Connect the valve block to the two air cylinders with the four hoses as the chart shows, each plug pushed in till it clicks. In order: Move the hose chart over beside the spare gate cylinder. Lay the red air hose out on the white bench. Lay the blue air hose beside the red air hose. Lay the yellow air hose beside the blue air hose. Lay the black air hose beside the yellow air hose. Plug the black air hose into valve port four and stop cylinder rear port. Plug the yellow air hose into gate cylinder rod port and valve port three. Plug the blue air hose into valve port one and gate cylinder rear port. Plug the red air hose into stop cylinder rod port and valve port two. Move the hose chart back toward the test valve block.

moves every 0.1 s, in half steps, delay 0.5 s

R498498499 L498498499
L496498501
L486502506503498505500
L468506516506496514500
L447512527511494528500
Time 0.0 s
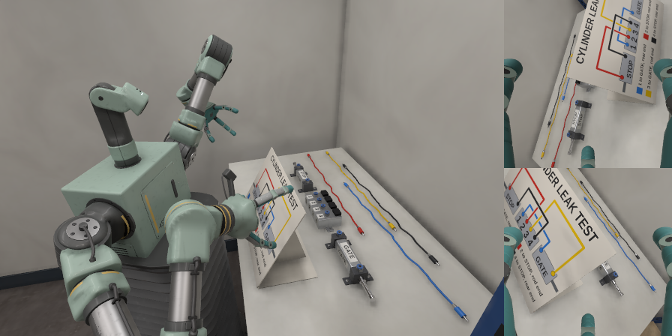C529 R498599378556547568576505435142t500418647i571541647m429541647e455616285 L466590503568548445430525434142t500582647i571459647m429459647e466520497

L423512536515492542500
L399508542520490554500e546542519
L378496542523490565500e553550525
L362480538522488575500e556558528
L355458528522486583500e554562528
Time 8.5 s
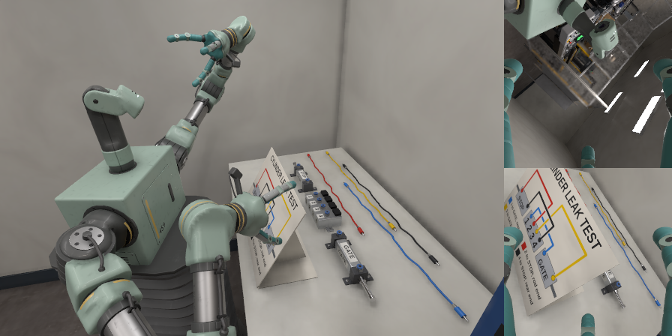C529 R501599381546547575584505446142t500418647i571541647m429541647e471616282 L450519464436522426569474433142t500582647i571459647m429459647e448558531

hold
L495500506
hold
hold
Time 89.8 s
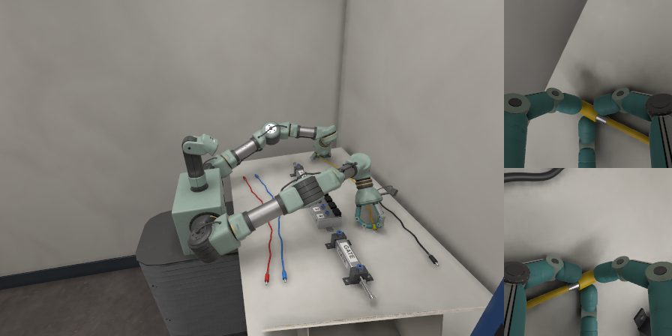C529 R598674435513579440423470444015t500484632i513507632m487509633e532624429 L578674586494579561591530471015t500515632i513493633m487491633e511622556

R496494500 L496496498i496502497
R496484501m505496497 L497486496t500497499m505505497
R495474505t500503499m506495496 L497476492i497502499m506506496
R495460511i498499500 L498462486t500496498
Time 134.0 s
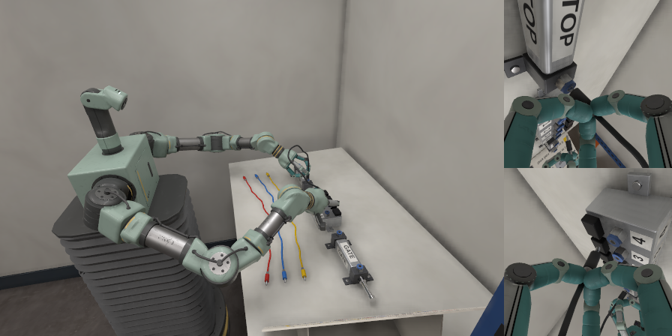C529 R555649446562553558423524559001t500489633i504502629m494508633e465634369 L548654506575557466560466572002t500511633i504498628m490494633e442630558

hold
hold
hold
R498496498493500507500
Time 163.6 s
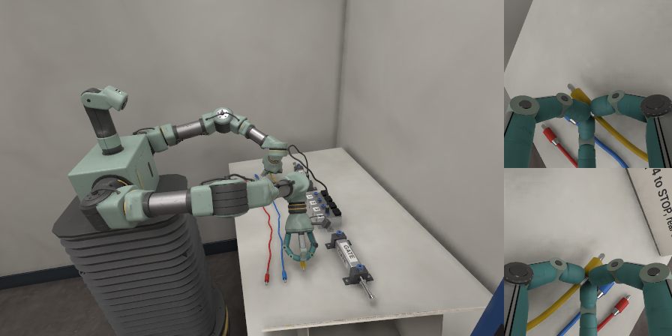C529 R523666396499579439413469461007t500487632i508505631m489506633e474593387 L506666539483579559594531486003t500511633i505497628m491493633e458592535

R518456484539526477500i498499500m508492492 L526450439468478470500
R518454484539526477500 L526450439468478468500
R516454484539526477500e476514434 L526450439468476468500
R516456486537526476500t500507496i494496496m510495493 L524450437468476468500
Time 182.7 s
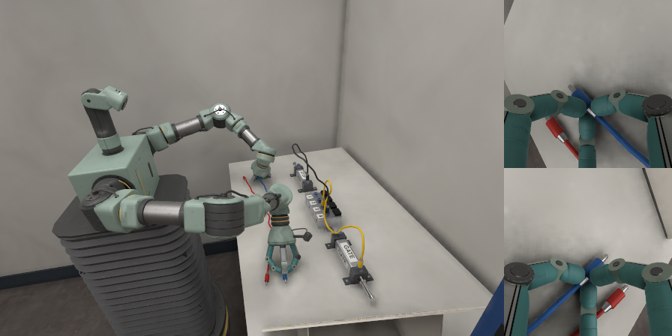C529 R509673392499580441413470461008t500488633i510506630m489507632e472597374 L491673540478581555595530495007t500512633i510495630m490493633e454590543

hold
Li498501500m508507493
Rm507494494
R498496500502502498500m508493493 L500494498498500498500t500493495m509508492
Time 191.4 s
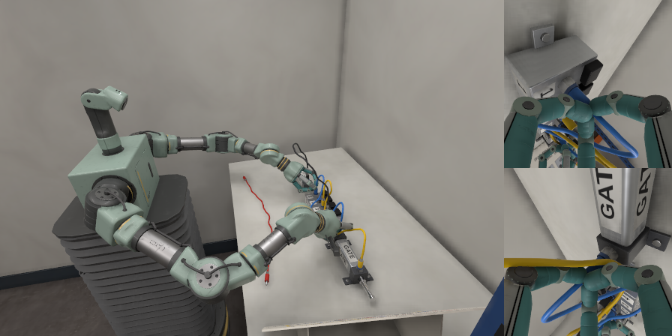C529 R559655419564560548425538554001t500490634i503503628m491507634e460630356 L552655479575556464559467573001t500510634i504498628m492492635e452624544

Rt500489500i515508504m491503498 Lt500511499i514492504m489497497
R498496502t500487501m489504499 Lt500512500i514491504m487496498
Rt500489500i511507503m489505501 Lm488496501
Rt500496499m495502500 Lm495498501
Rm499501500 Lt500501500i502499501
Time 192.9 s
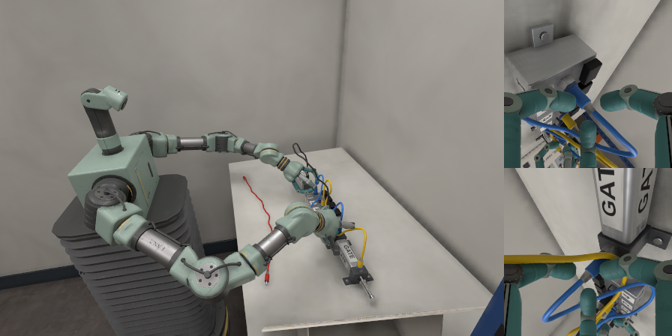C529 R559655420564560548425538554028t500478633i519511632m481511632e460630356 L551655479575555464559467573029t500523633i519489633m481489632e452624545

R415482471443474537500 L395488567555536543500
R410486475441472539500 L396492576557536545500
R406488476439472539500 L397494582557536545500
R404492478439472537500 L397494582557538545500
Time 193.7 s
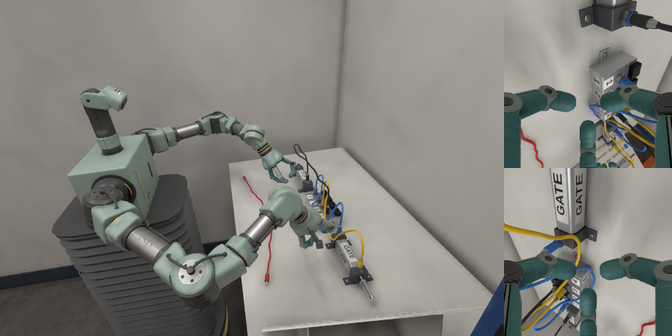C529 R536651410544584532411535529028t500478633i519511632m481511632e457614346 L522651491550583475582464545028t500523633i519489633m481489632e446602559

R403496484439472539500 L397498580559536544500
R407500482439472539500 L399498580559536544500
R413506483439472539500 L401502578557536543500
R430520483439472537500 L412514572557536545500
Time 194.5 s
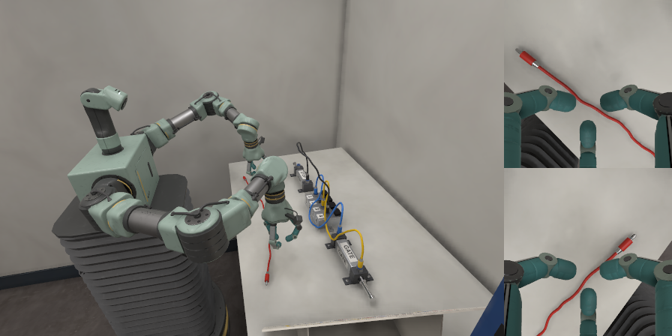C529 R506650402504598479401501487028t500478633i519511632m481511632e464591356 L490651517505597522600496495028t500523633i519489633m481489632e443578558

L493530511
hold
hold
hold
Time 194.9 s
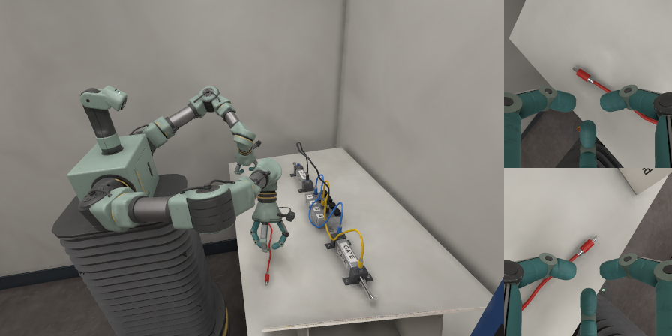C529 R497655398492586449406477476028t500478633i519511632m481511632e468585369 L478655528491586550595522479028t500523633i519489633m481489632e446572550

hold
L498498500
hold
R498498500
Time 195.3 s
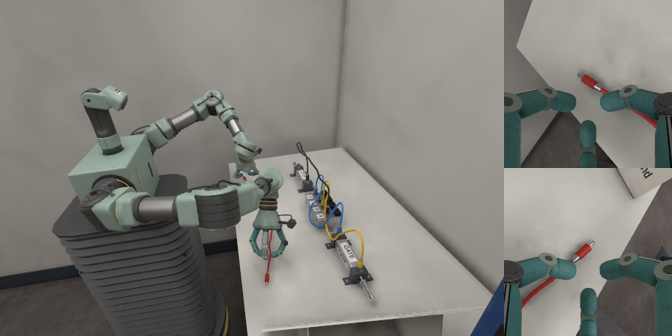C529 R496660396489582443408471475028t500478633i519511632m481511632e470588371 L476661531488582556593529477028t500523633i519489633m481489632e448576548

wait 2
R498520488498498500500 L496518514500492500500
R495540477498496500500 L495538526502484500500
R494562469498494500500 L494560535502478500500
R492568469500494498500 L495566536502480500500
R493564475 L495562528500486500500
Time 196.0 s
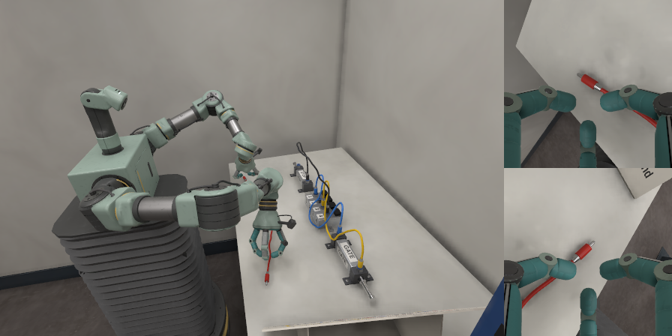C529 R496660396490582444408471475028t500478633i519511632m481511632e470588371 L476661531488582556593529477028t500523633i519489633m481489632e448576548

R494552483 L496550520
R495532491 L495532509
hold
R496508498t500503500i496498500m503498500 Lt500496501i496502500m503502501
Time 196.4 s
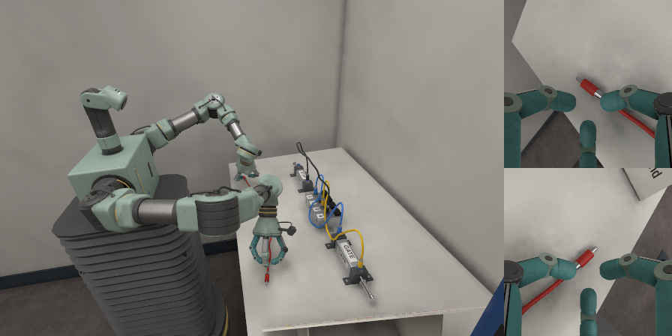C529 R496667393491581443408471473028t500478633i519511632m481511632e470591370 L476667534484582555594529485028t500523633i519489633m481489632e449580549

Rt500505500m503497500 Lt500495501i496503500m504502501
Ri496498500 Li496503500m504503500
Rt500504501i496498500m503497501 Lt500496500i495503500m504503500
Rt500503501i496498500m503497501 Lt500496500i495503500m504503500
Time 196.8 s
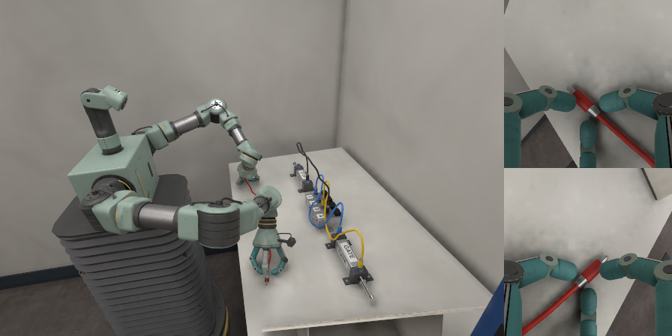C529 R495674391493582443408472472028t500479632i519511632m481512632e470597367 L476674537482582555595528489028t500521632i519489633m481489632e450586551

Rt500503501i496498500m503497501 Li495503500m504503500
Rt500504500i500499500m503496500 Lt500496500i499500500m504503500
Rt500504500m504496500 Lt500496500m504503500
Rt500504500i501500500m500499500 Lt500496500m504503500
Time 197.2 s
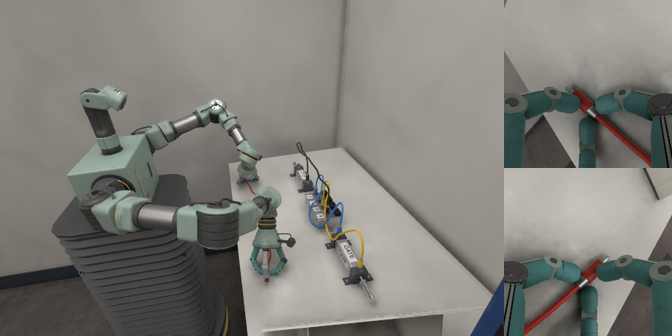C529 R495674391493582444408473472019t500483632i516509632m485510632e470597367 L476674537483582554596528489019t500517632i515491633m485490633e450586551

Rt500501499i497498499m502497498 Lt500499499i497502499m503502498
R498502498t500502497i494497497m504496496 L496502501500500500500t500498498i494504497m504504496
R498496498 L496496501m504504495
R498488500t500502498 L498488500t500498498
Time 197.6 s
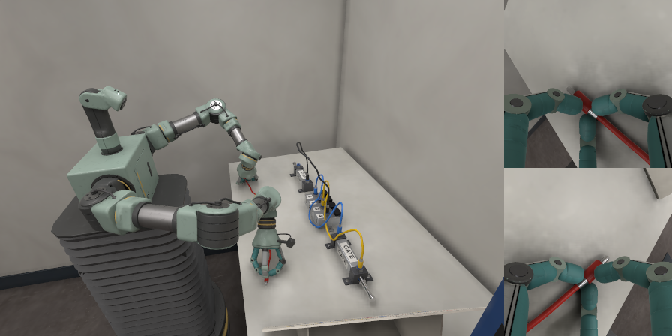C529 R495675391492582443408472472012t500487632i514508632m489508633e470597367 L475674538482582555595528489011t500513632i513492632m489493633e450586551

R499478504i496498499 L501478496i496503498
R499466510i498499500 L501468490i498501500
R500456518t500503498i498499499m504496497 L502456484t500497497m505503496
R499450522t500504498i497498499m505496497 L503452478t500496497m506504496
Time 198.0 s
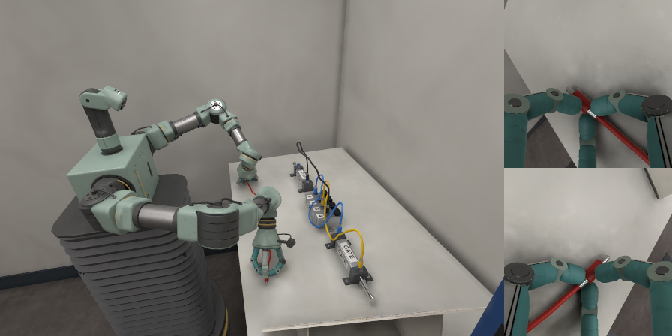C529 R495675391492582443408472472012t500488632i514508632m489508633e470597367 L475674537482582555595529489011t500512633i513492632m490493633e450587551

R500460518t500505497i497498498m506495496 L502460482i498501499m506505495
Ri497498498 Lt500495497i497501499m507505495
Rt500506497i497498498m507495495
hold
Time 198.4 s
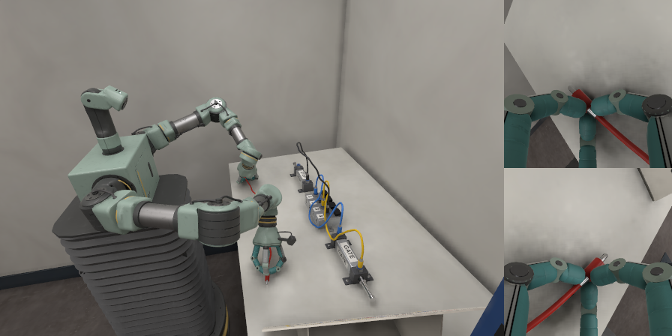C529 R495672391492582443408472472008t500488632i510506630m490507632e470596367 L476672537481582554595529489008t500513632i510495630m490494632e449585551

hold
Lt500495496m507506494
R498494504t500505495i499499500m507493493 L500496502498498498500t500494496i497502499
R503484521509506493500t500507496i496498499m509493493 L510484503491494491500t500494495i497502498m508507493
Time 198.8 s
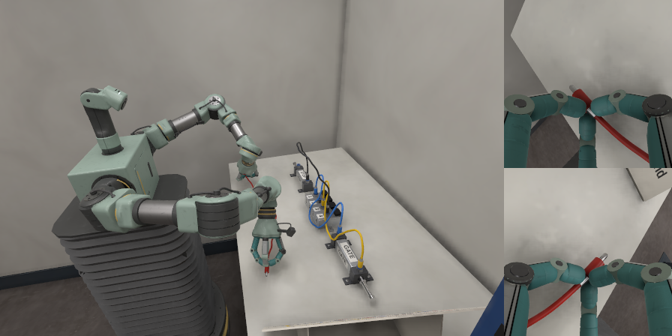C529 R496666394492582443408472472007t500488632i508505629m490507633e470591369 L476666534482582554595529489007t500512632i510494631m490493632e449581549

R511472542520514484500 L521472507482488482500
R517462561529522475500 L533460508475482475500t500493496i493504496m509506494
R517456571534526472500 L537454511470478470500
R519454573536526472500 L539452511468478470500
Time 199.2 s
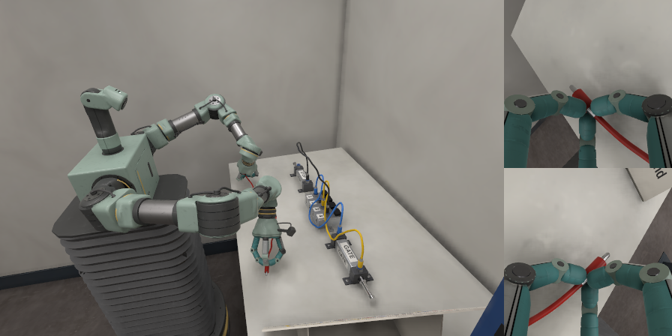C529 R496666394492582443408472472004t500489632i506504628m491508633e470591370 L476666534482582555595529489007t500512632i509494631m490494633e449581549

R519454575536526472500 L539452511468478468500
R519454573536526472500e499520492 L539454509468478468500t500492495m510507492
R519454575536526470500 L539454509468478468500
R519456573536526470500 L539452509468478468500
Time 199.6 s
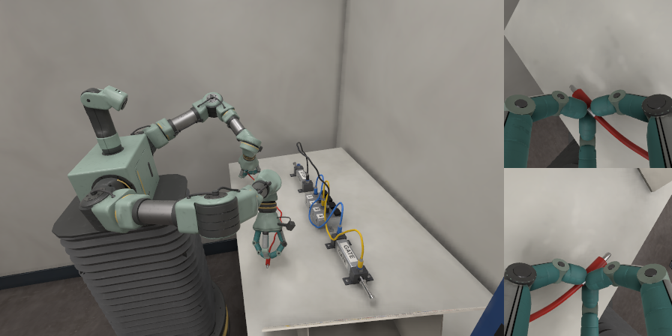C529 R498663400495587452405481476003t500490633i505503628m491508633e470591369 L480663535486588546598519493006t500512633i508495630m490494633e446580553

R519456573536526470500 L539452509468478468500
R519458573536526472500 L539452509468478468500
R521460573536526472500 L539456511468478470500
R525464576536526472500 L541460511468478470500
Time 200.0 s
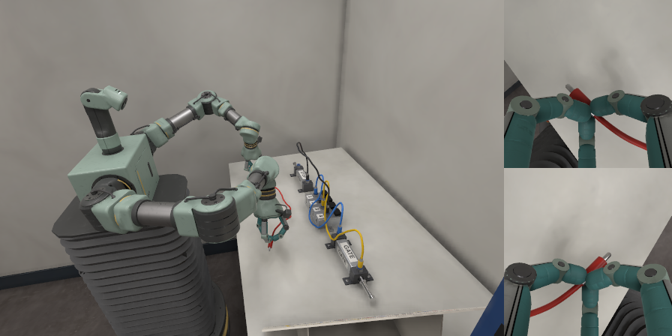C529 R501656412503595469401500488003t500490633i505503628m491508633e469592367 L487656536497596529600502503002t500511633i505497628m491493633e439579563

R527472576536526470500 L543466511468478470500
R531478574536526470500 L545474510468478468500
R533486575536526470500 L549482510468478468500
R537490573538526471500 L551488510468478468500
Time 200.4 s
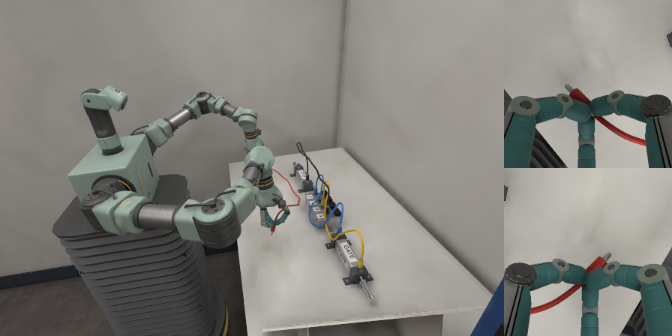C529 R505650424515598486401516504003t500490633i505503628m491508633e469595367 L493649537511599513598487516002t500511633i505497628m491493633e432581571

R537492575538526471500 L555492511468478468500
R539494575536526470500e508534529 L555494511466476467500
R539494575536526470500e508514529 L555496509466476467500
R539492575536526470500e510502535 L555496509468476468500t500492495i496502499m511508492
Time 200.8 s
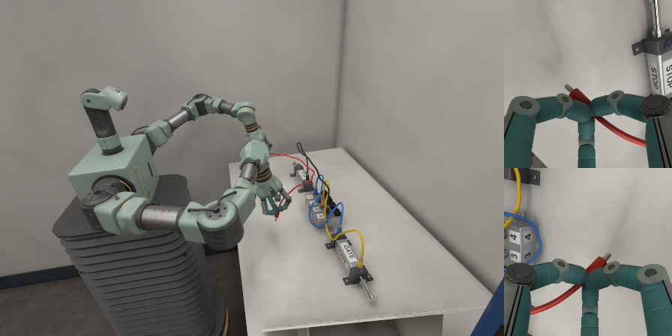C529 R510646437529596501407528522003t500490633i505503628m491508633e470599369 L501645538526596498592476530002t500511633i505497628m491493633e427585577

R539494573536524470500e510500533 L555496509468478468500e497540508
R540494569536524470500e510500535 L557496511468478468500e493548509
R544494564536526470500e508500535 L557494511468478468500
R550498551536526470500e506502531 L555496509468478468500
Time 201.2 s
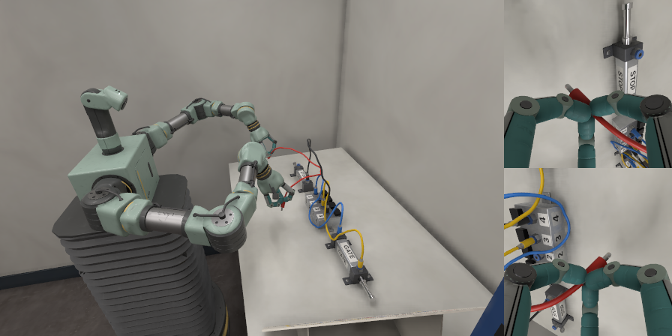C529 R516645449545588514416536541003t500490633i505503628m491508633e472606373 L510644540543589486583468546002t500511633i505497628m491493633e423592582

R558502540536526472500e505498527 L555498509468478468500t500491494i495503497m512509490e502542500
R572504523534522474500e505490523 L558502507472480470500t500492494i496503498m511508491e509550493
R583506514527518479500e505484525 L562506504477484475500t500491494
R590510503518512486500t500508495i497498499m510491492e505492527 L564516500486488484500
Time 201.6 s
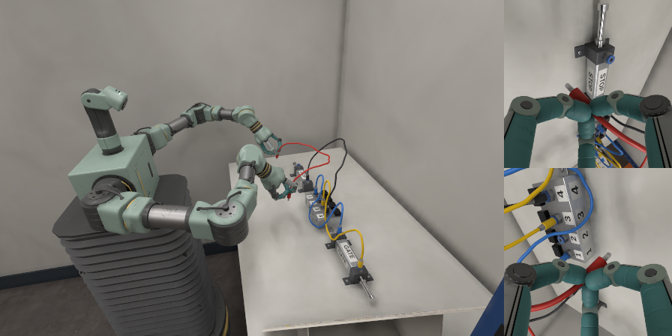C529 R523644461560577522429539558003t500490633i505503628m491508633e473606378 L520643541559577478570464562002t500511633i504497628m491493634e421598584

R591516495t500509494i496497498m511491491 L565524496i495503497m512509490
R580518492504502497500t500510493i494496496m513490489 L557524495i496503498m511509491
R564518488 L545520494
R539512491i494496496m513489488 L527512495500500498500
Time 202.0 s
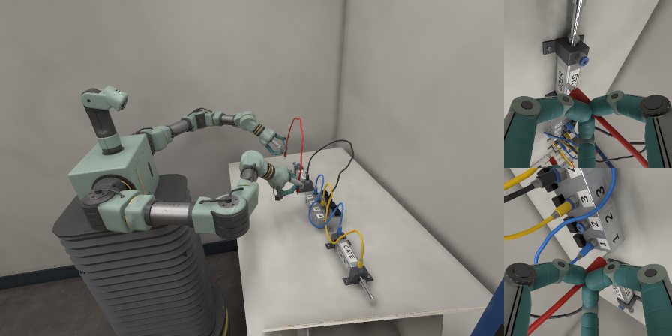C529 R533644467573563526443536574003t500490633i505503628m491508633e474605383 L529643543573563474557465575002t500511634i504497628m491493634e420605585

Rt500508495i497498499m510491492 L513504496
hold
hold
hold
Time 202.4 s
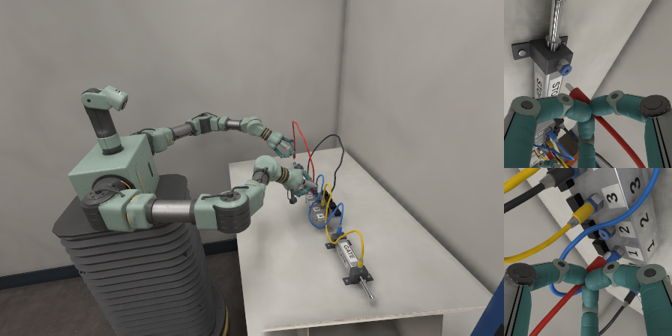C529 R548647467577558527448534578002t500490633i504503628m491508634e475604386 L540647543577558474552466578002t500511634i504497629m491493634e425611581

hold
hold
L497496496
R497496496 L497496494
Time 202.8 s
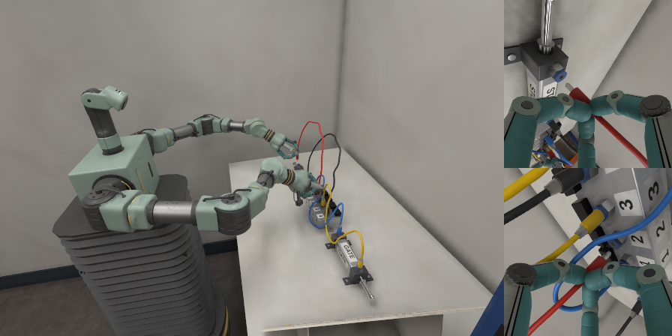C529 R551648467577558527447534578002t500490633i504503628m492508634e475606387 L542648543578557473552466578002t500511634i504497629m491493634e428612578

hold
hold
hold
hold
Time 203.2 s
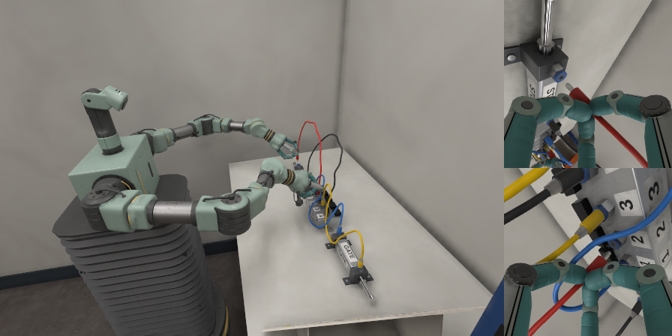C529 R551648467577558527448534578002t500490633i504503628m492508634e475607388 L542648543578557474552466578002t500511634i504497629m491493634e428612578

hold
hold
hold
hold
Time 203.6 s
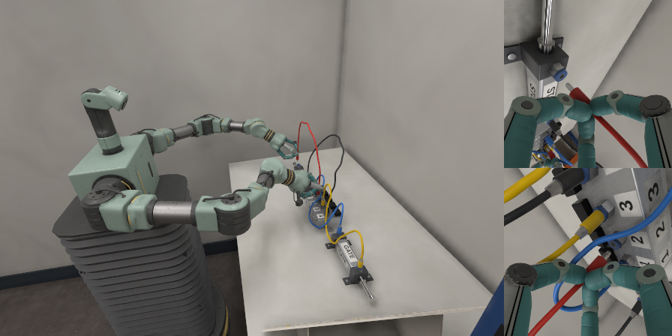C529 R551648466577558527448534578002t500490633i504503628m492508634e475607387 L542648542578557474552466578002t500511634i504497629m491493634e428612578

hold
hold
hold
R498502498502500498500 L498502498
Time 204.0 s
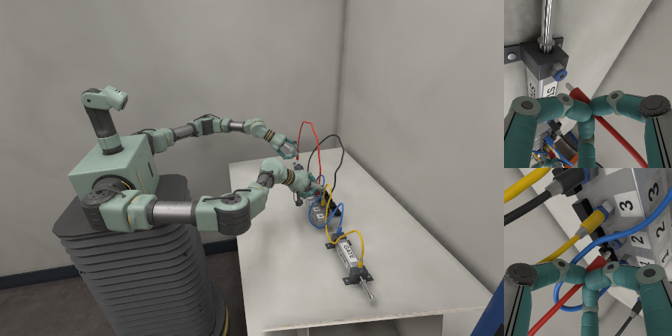C529 R551648466577558527448534578002t500490633i504503628m492508634e475607387 L542648542578557474552466578002t500511634i504497629m491493634e428612578

R501508496502500496500 L498506500502500500500t500492494m511508491
R502514496505500495500 L500512500504500501500i497502498m510508491
R502516496 L500514498
R504514501i498498499m509492492 L503512494504500501500
R507512505 L505510491
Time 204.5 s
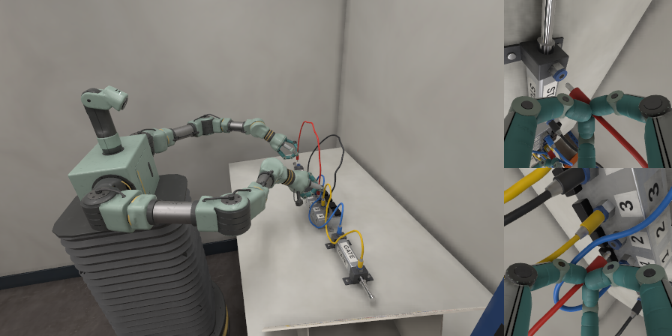C529 R551648466577558527448534578002t500490633i504503628m492508634e475607387 L542648542578557474552466578002t500511634i504497629m491493634e428612578

R509510509 L508508487
R509508511 L508508485t500492495i497502499m510508492
R505508507 L503506488
R500510500 L501506494
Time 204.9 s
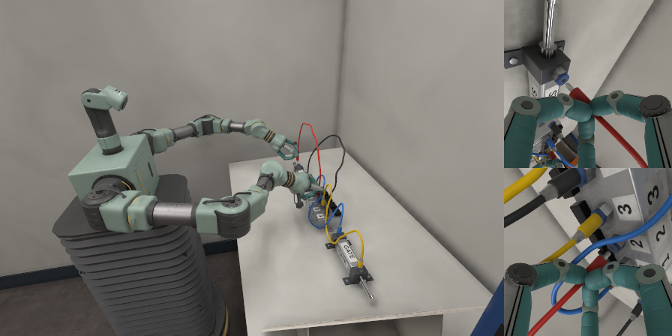C529 R552650466578555528448534578002t500490633i504503628m492508634e475609387 L543650543578558474552465578002t500511634i504497629m491493634e429613578

R497512496t500509494i496498498m510491491e500504502 L496508500
R495514493i495497498m511490490 L496510500
Rt500510493i495497497m512490489 L496510500t500491494i496502498m511509491
R497512496 Lt500490493i495503497m512509490
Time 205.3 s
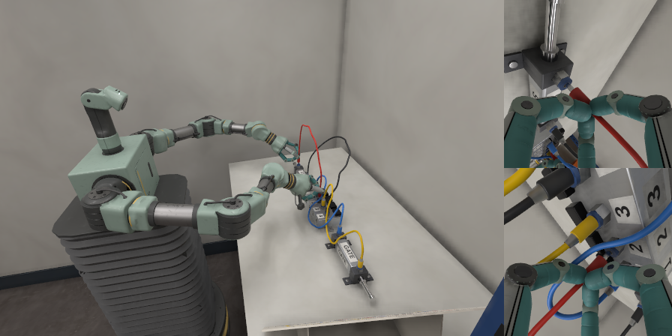C529 R553652468579555528449534579002t500490633i504503628m492508634e475611389 L544652542577558475552464578002t500511634i504497629m491493634e430614576

Li494504496m513510488
hold
hold
hold
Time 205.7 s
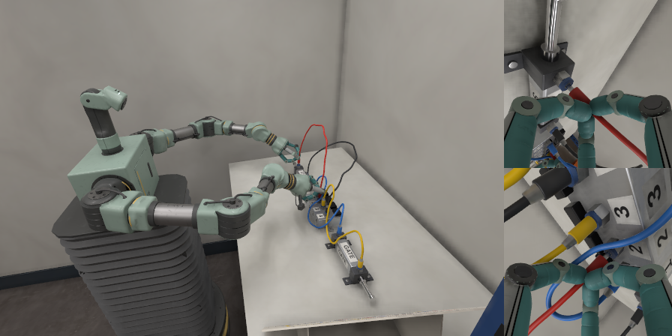C529 R553653468579554528449534579002t500490633i504503628m492508634e475611389 L544653541578558475552464578002t500511634i504497629m491493635e430614576

hold
hold
hold
hold
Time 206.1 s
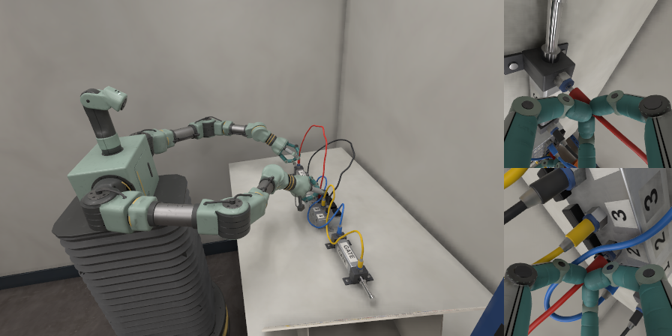C529 R553653468579554528449534579002t500490633i504503628m491508634e475611389 L544653541578557475552464578001t500511634i504498629m491493635e430615576

hold
hold
hold
hold
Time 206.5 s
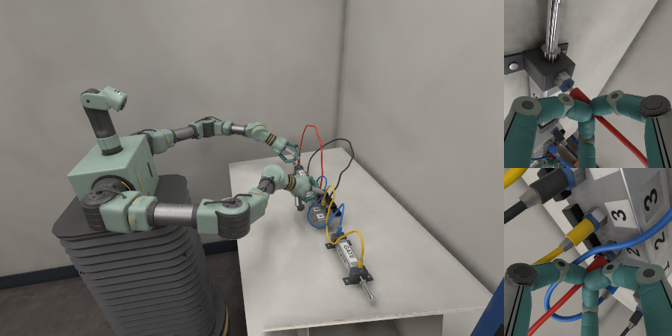C529 R553653468579554528449534579002t500490633i504503628m491508634e475611389 L544653541578557475552464578001t500511634i504498629m491493635e430615576

hold
hold
R499514496t500511492i494496495m514489487e499508504 L496514499t500488491i493504495m515511487
R499522496t500513491i492495494m516488486e499504504 L496522499t500487490i491505493m517512485
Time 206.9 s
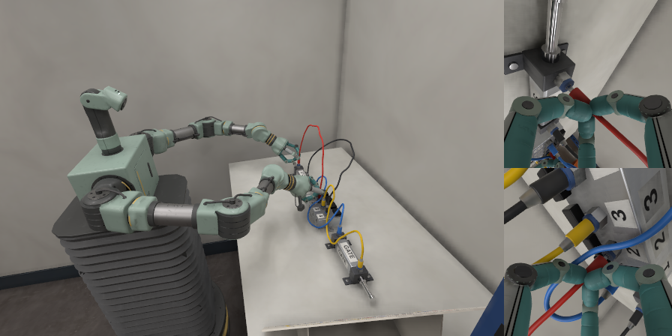C529 R553653468579554528449534579002t500490633i504503628m491508634e475611389 L544653541578557475552464578001t500511634i504498629m491493635e430615576

R497528494m516488485e501500506 L494530499t500486490m517512484
R497534494e501500506 L496532499
R497540494i492495494e501504508 L496538499
R499544496e502504512 L498542500
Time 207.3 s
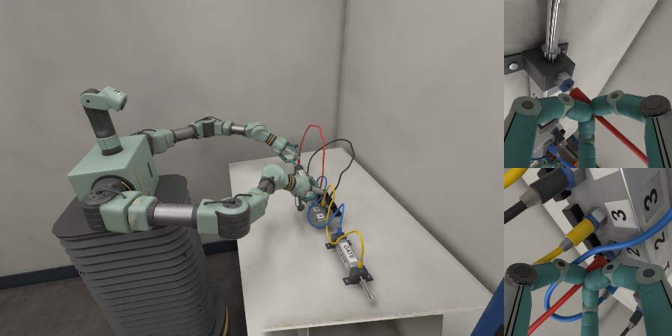C529 R553653468579554528449534579002t500490633i504503628m491508634e475611389 L544653541578557475552464578001t500511634i504498629m491493635e430615576

Re499506506 L498540498
hold
hold
R501534496
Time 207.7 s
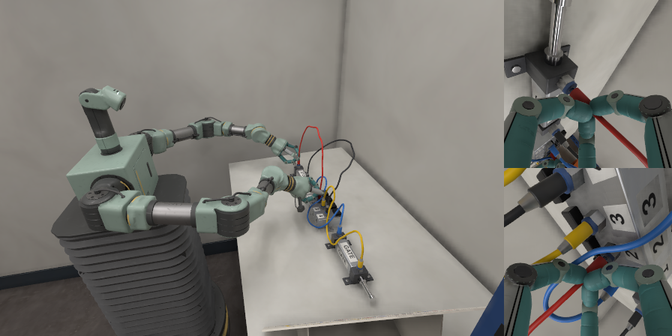C529 R553654467580553528449535579001t500490633i503502628m491508634e475610389 L544654542579557475551463578001t500511634i503498628m491493635e430616576

hold
hold
hold
hold
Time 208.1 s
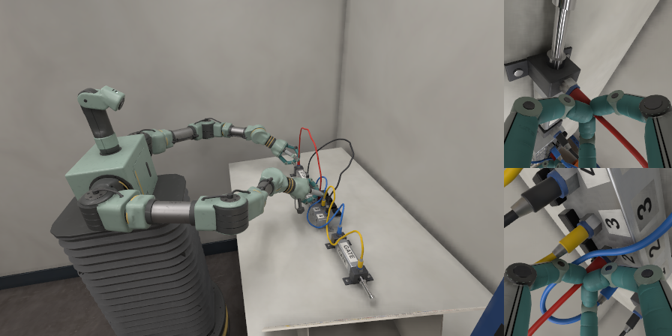C529 R553655467580553528449535579001t500489633i503502628m491507634e475608390 L544656542579556475551463578001t500511634i503498628m491493635e430617576

hold
hold
hold
hold
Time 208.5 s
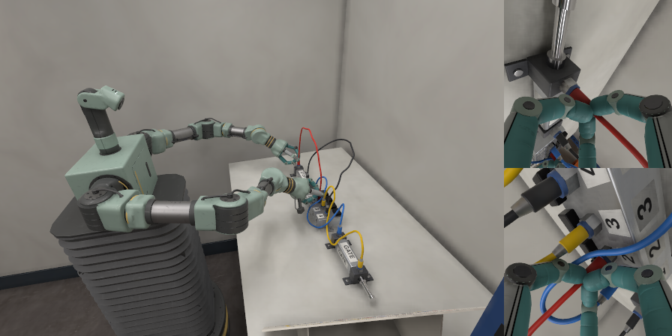C529 R553655467580553528449535579001t500489633i503502627m491507634e475608390 L544656542579556475551463577001t500511634i503498628m491493635e430617575

R500518498 L498516498
R500504498 L498502498
R500494498 L498492498
R498488498 L498486498
R499488496
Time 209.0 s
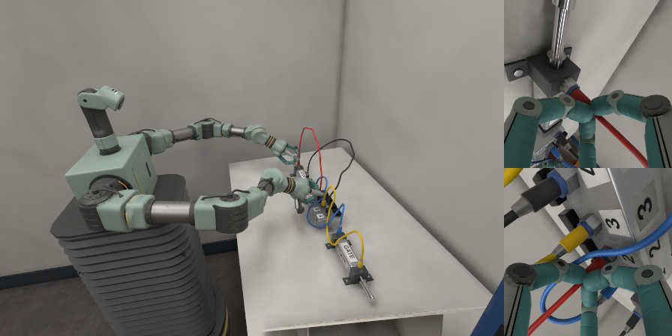C529 R553655467580553528449535579001t500489633i503502627m491507634e475608390 L544656541579556475551463577001t500511634i503498628m491493635e431617575

R499488496502500500500 L496486498
Li491506493m518512484
Rt500513490
Rm517487484
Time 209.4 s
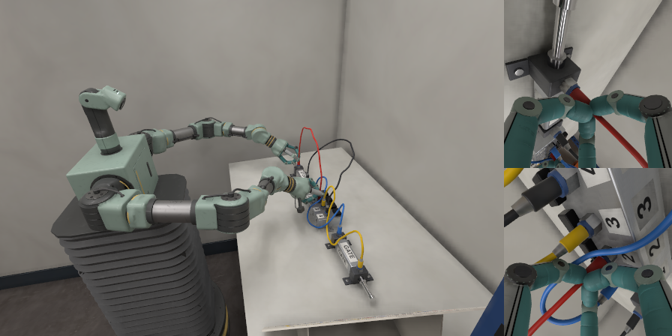C529 R553655467579555528449535579001t500490633i503502628m491508634e475607390 L544656542578558475552464578001t500511634i503498628m491493635e430616576

Li490506493
hold
Rm516487485 L494494497500500500500
R498494498t500508493i496496497m511490489 Lt500493493i496503496m511510488
